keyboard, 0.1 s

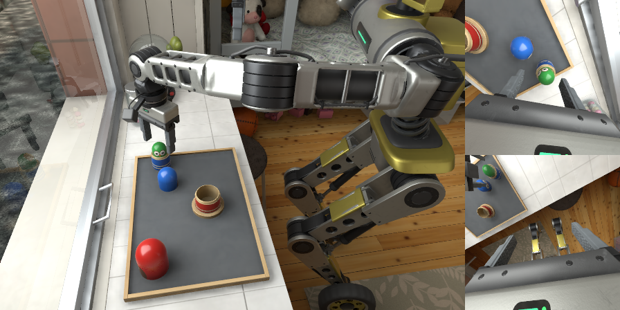R 23 282 792, 0 100 0, 8 0 100, 110. L -171 512 621, -2 100 1, -82 -2 57, 70. Base. Camera 612, 2 66 75, 100 -3 0

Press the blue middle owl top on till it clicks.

L> d6 r1 s16
